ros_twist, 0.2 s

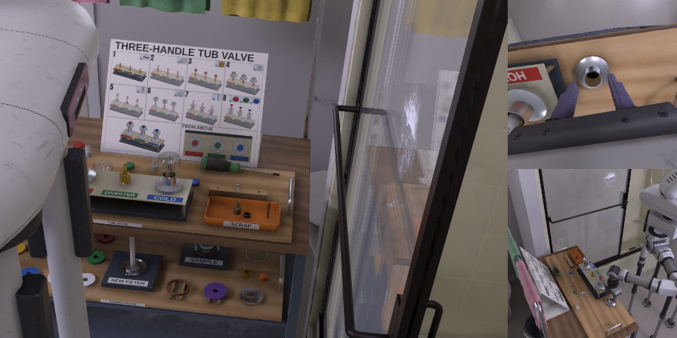R 601 15 909, -1 0 -100, 6 100 0, 48. Base. Camera -644 -339 1700, 85 -10 -52, -8 -99 7

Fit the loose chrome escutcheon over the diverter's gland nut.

twist: {linear: {x: 0.001, y: 0.001, z: -0.087}, angular: {x: 0.00, y: 0.00, z: 0.00}}
gripper: {position: 0.048}
cmd_vel: {linear: {x: 0.000, y: 0.000}, angular: {z: 0.00}}
